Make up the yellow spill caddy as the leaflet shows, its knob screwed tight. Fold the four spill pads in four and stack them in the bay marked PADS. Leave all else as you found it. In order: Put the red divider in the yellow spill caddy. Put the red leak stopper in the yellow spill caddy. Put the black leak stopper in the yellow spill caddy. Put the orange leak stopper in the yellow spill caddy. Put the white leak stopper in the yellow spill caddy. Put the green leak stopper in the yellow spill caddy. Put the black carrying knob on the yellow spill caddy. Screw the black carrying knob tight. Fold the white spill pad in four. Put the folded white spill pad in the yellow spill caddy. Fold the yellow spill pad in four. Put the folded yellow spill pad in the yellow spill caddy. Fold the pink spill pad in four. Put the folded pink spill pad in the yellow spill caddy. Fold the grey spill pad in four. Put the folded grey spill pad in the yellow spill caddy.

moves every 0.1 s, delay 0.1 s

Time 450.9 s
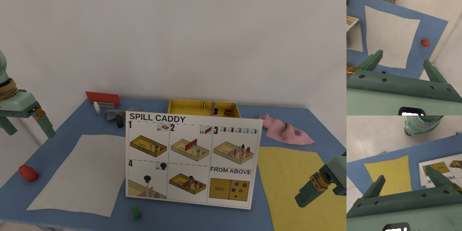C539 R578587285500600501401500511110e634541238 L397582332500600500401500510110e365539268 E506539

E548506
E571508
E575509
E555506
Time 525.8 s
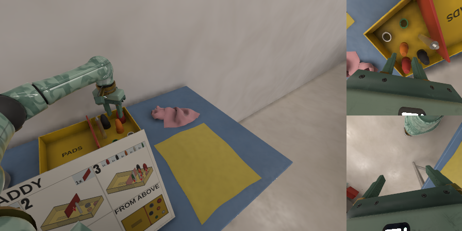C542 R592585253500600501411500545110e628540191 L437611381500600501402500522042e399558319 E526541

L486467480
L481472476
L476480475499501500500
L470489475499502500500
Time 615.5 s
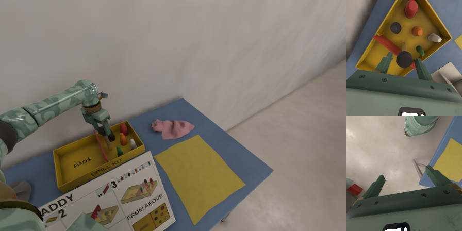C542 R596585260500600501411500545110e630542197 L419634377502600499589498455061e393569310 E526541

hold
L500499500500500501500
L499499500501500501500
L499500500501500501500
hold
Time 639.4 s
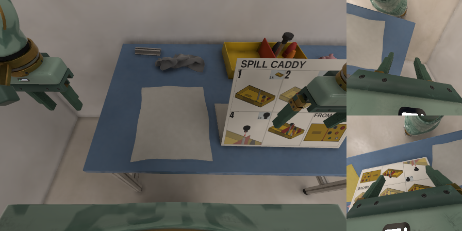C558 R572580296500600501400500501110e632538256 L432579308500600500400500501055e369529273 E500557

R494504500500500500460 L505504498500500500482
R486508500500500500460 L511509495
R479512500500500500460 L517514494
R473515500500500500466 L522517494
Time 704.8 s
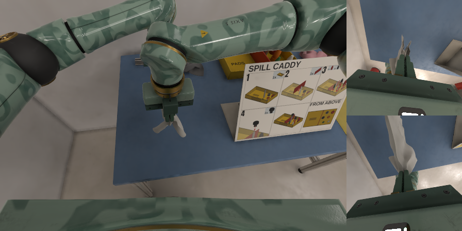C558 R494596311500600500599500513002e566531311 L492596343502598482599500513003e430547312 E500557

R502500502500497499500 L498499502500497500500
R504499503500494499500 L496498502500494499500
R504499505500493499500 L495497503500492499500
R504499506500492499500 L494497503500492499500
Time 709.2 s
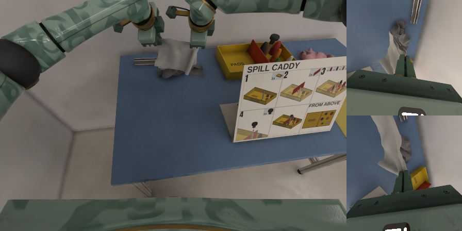C558 R519586386505585553507447584002e569522310 L488585387525583550507447584003e422549311 E500557

B512463509
B514457511
B516450512
B518445513
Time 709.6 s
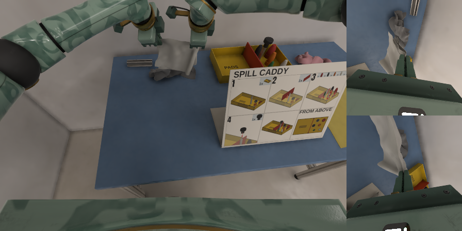C558 R519586386505585553507447584002e569522310 L488585387525583550507447584003e421549310 E500557

B519441514
B520438515
B521435515
B521433515
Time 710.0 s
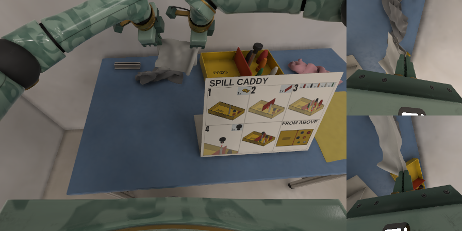C558 R519586386504585553507447584002e569522310 L488585387525583550507447585003e421549310 E500557

B522433516
B522434516
B521434516
B520436515
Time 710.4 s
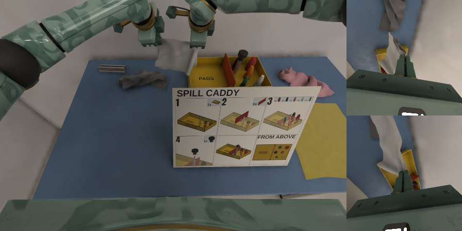C558 R519586386504585553507447584002e572522312 L488585387525583550507447584003e424549311 E500557

B520439514
B518443513
B516448512
B515453511
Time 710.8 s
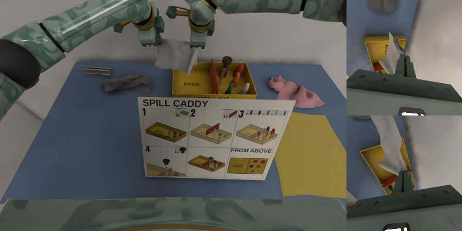C558 R519586386504585553507447584002e568522310 L488585387525583550507447585003e420549310 E500557

B514459510
B511465509
B508472507
B506480505
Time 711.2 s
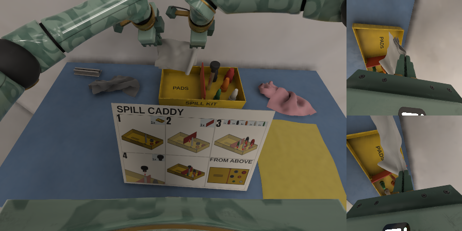C558 R519586386504585553507447584002e568522309 L488585387525583550507447585003e420549310 E500557

B504489502
hold
hold
hold
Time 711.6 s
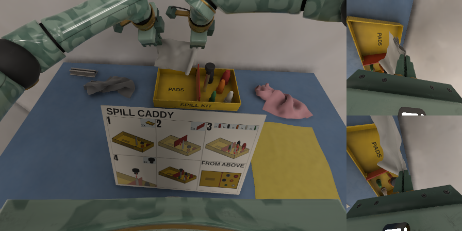C558 R519586386504585553507447584002e568522310 L488585387525583550507447585003e421549310 E500557

hold
hold
hold
hold
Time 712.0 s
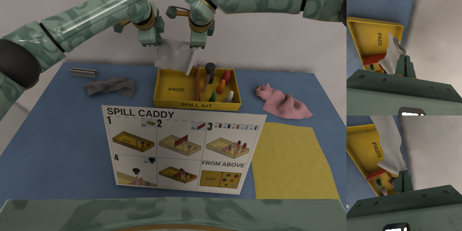C558 R519586386504585553507447584002e568522310 L488585387525583550507447584003e421549310 E500557

hold
hold
hold
hold
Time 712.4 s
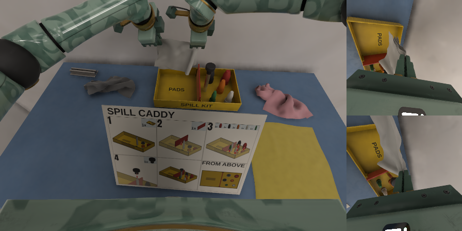C558 R519586386504585553507447584002e569522310 L488585387525583550507447584003e421549310 E500557

hold
L500499499e499494501
L501499499e497483502
Le496475502
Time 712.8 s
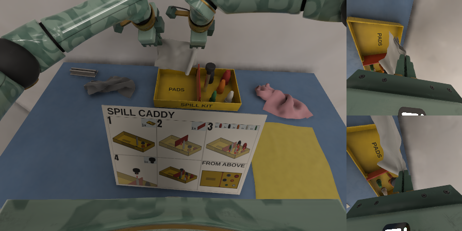C558 R519586386504585553507447584002e569522310 L488585387525583550507447585003e421548310 E500557

Le498473502
L500498499500501499500e498473501
L501498499e500474500
Le503475500
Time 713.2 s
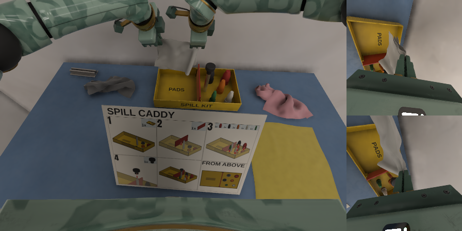C558 R519586386505585553507447584002e569522310 L488585387525583550507447584003e420536311 E500557

L501499499e507473500
Le505480499
hold
hold
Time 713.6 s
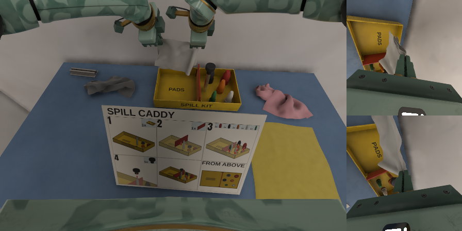C558 R519586386505585553507447584002e569522310 L488585387525583550507447584003e421526311 E500557

hold
hold
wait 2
R500501501 L500501501
R501503502 L501503502
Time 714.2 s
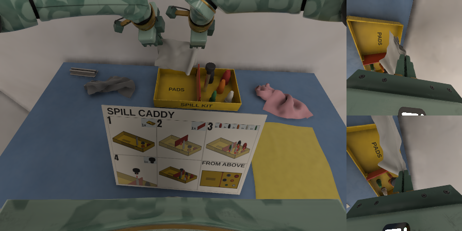C558 R519586386505585553507447584002e569521310 L488585387525583550507447584003e422526311 E500557

R502504502501500499500 L502504502501500499500
R502504502 L502504502
R502504502501500499500 L501504501501500499500
R502504502501501499500 L501504501
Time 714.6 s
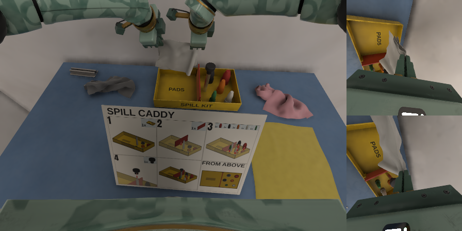C558 R519587387505584554506446584002e568523310 L488587388526582551506446584003e422527311 E500557

R502504502501501499500 L501504502501500499500
R502504502 L501504503501501499500
R501504502500500499500 L501504502
R501505502501500498500 L501504502501500499500
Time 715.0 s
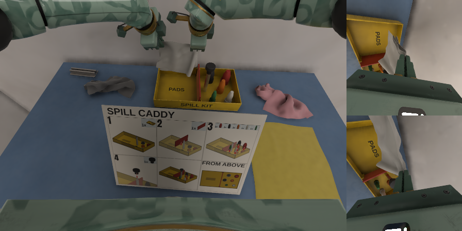C558 R520589388507584554507445583002e567524310 L489589389527581551506445583003e423529311 E500557

R502504503 L501504502
R502504502 L501504502501500499500
R501504502 L501504502
R501504502501501499500 L501504501501500499500
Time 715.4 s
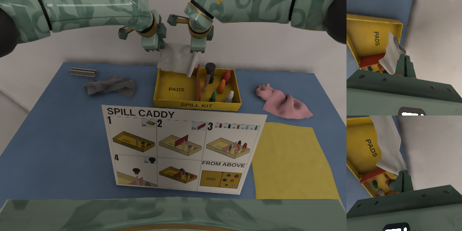C558 R521592390508583555506444583002e566526311 L490591390528581552506444583003e424531312 E500557

R501504502 L501504501
R501505501501500499500 L500505502501501499500
R502505502501500499500 L501505502
R502504502 L501504502
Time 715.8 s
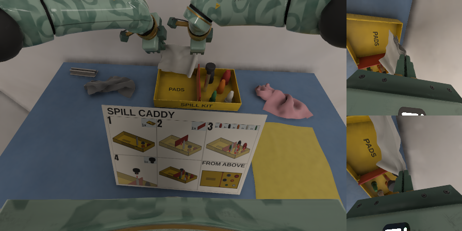C558 R521594391509582556506444582002e565527311 L490593391530580553506444582003e424533312 E500557

R501504502501501499500 L501504501501500499500
R501504502 L500504501
R500505501 L499505501
R500505501501500499500 L500505502501500499500
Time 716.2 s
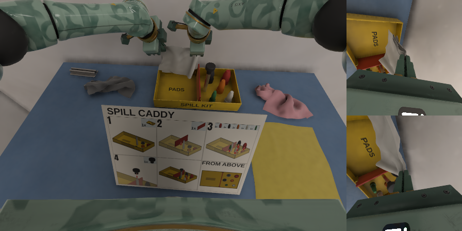C558 R522596392511582557506443582002e564529311 L490595392531579553506443582003e424535312 E500557

R501505501 L501504502
R501504501 L501504501
R501504502501501499500 L500504501501501500500
R501504502 L500505501
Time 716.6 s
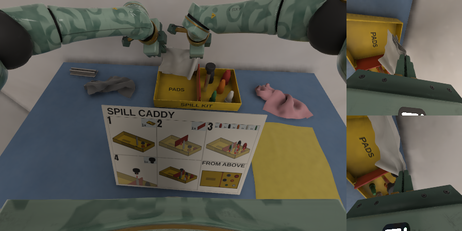C558 R522598393512581557506442581002e563530311 L491598393532578554505442581003e425537312 E500557

R501505501 L500505502501500499500
R501505501501500500500 L500504501e501502500
R501505501 L500504501e502500500
R500504501501501499500 L500504501501501499500
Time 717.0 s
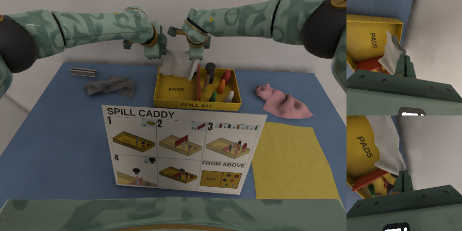C558 R522601394513581558506441581002e562532312 L491600394533577554506441581003e426539312 E500557

R500504501 L500505501
R500504501501500499500 L499504501
R501505501 L500504501501500500500
R502505501501500499500 L501505501
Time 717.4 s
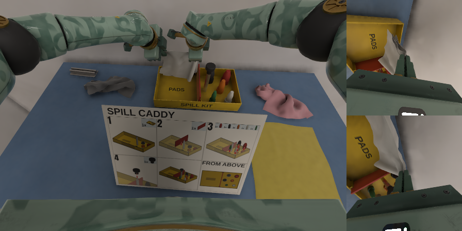C558 R522603394514580559506440580002e561534312 L491602395534577554506441580003e426540312 E500557

R501505501 L500505501501500500500
R500504502501501500500 L500504502501500499500
R500504502 L500504502501500499500
R501504502501500499500 L500504502501500500500
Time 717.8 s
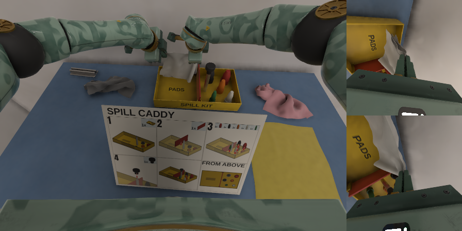C558 R522605395514579559506439579002e560536312 L491605396535576555506440579003e427542312 E500557

R501505502501500499500 L500504502501500500500
R500504502501500500500 L500504502501500500500
R500504502501500500500 L499504502502500500500
R501504503502500500500 L499504503
